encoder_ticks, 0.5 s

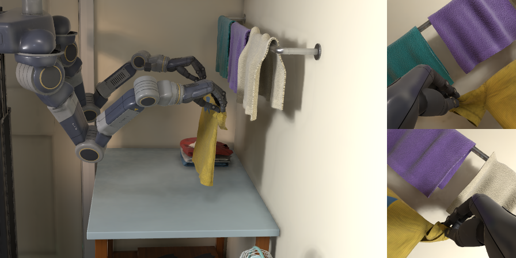R joints -39 38 55 115 18 -69 -42, 587 -166 351, 70 18 -69, 67 18 72, 0, tips 14 43 124, 23 54 126, 4 55 125, -13 48 122, -28 50 109. L joints 56 38 -53 113 35 -47 4, 587 207 355, 71 -19 -68, -66 18 -73, 0, tips 15 -43 125, 22 -54 127, 3 -50 126, -13 -47 122, -28 -49 109. Torso joints 590. Base. Camera 312 -1672 740, 13 95 -29, 99 -12 5
1609,2486,2678,3351,2258,1265,1567,0,14,43,124,23,54,126,4,55,125,-13,48,122,-28,50,109,2682,2482,1450,3332,2449,1517,2090,0,15,-43,125,22,-54,127,3,-50,126,-13,-47,122,-28,-49,109,590,0,0,2048

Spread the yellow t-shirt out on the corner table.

1626,2470,2686,3218,2278,1360,1519,0,19,75,108,19,34,117,5,48,122,-12,49,122,-28,51,109,2644,2483,1426,3196,2455,1598,2045,0,19,-76,107,19,-31,116,4,-40,121,-13,-47,122,-27,-49,109,590,0,0,2048
